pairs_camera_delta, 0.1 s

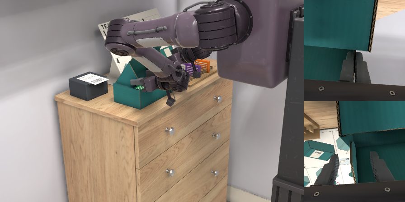R 49 -146 1804, -68 26 69, -62 30 -72, 52. L -67 -74 1670, -79 -1 61, -57 36 -74, 2. Base. Camera 1647, -2 -92 -40

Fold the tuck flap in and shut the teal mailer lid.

R: position x=+0 y=+0 z=-1 rotation rx=+0.0 ry=+0.1 rz=-1.0 | L: position x=+0 y=+1 z=+1 rotation rx=-0.5 ry=+0.2 rz=-0.2 grip=+1 | base forward=+0 left=+0 turn_left=+0.0
